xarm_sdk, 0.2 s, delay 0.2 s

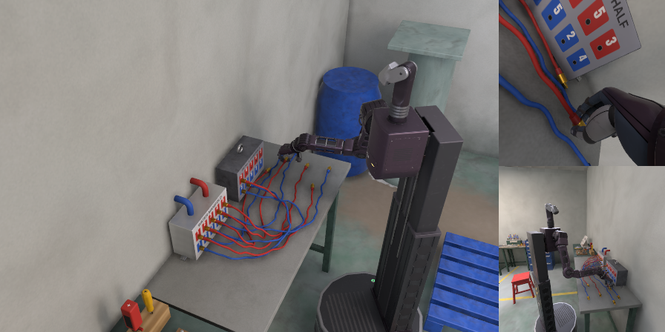R 355 -500 45, -10 -30 -95, 89 -45 5, 12, tips 13 27 105, 20 51 105, 5 53 105, -8 34 48, -18 34 43. Base. Camera 683 1366 1508, -6 -78 -62, -99 10 -3
arm.set_servo_cartesian([355.2, -500.4, 44.7, 176.8, 18.3, 61.9])
arm.set_gripper_position(129)
arm.move_thumb(12.5, 27.4, 104.6)
arm.move_index(19.8, 51.4, 105.5)
arm.move_middle(4.9, 53.1, 105.1)
arm.move_ring(-8.3, 34.1, 48.1)
arm.move_little(-17.9, 34.0, 43.5)
base.move(0.0, 0.0, 0.0)

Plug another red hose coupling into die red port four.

arm.set_servo_cartesian([360.9, -490.7, 72.8, 178.1, 17.7, 80.9])
arm.set_gripper_position(6)
arm.move_thumb(14.5, 49.3, 96.6)
arm.move_index(18.0, 39.5, 101.6)
arm.move_middle(4.9, 42.7, 101.1)
arm.move_ring(-8.5, 35.4, 46.7)
arm.move_little(-17.7, 34.0, 43.4)
base.move(0.0, -0.1, 0.0)
